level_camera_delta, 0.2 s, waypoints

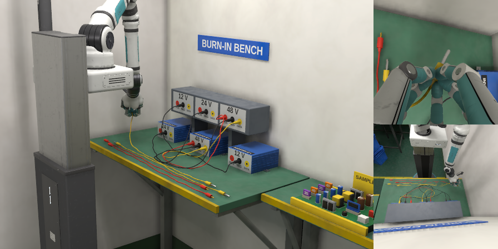R -269 592 2488, -10 77 63, 98 20 -8, 9, tips 0 -13 145, 10 -4 144, 7 9 145, -6 12 146, -12 -6 145. Base. Camera 752, 0 25 97, 100 -1 0

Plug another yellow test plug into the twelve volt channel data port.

R530478489499516500491t500501499i498501499m497497498r502494497l505504497 B500500500
